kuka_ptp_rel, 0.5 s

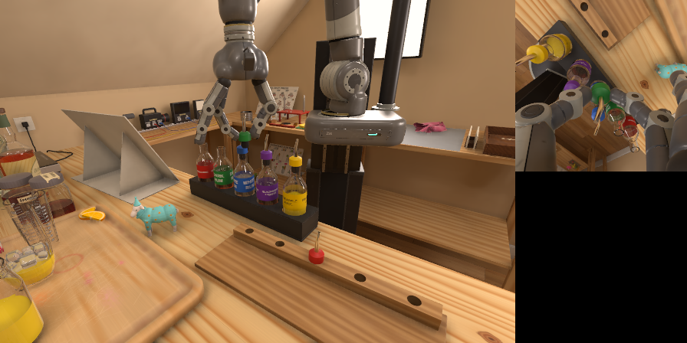R joints 63 5 33 120 -21 65 19, 416 -220 250, 1 0 -100, 42 -91 0, 22, tips 0 -24 175, 30 97 176, 0 21 177, -30 95 176. Torso joints 878. Base. Camera 947 -42 373, -89 -25 -37, -26 97 -3

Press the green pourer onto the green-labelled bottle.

PTP_REL {A1 7.99, A2 -3.78, A3 -8.66, A4 -0.40, A5 1.25, A6 4.37, A7 -18.23}
GRIP(6.6)
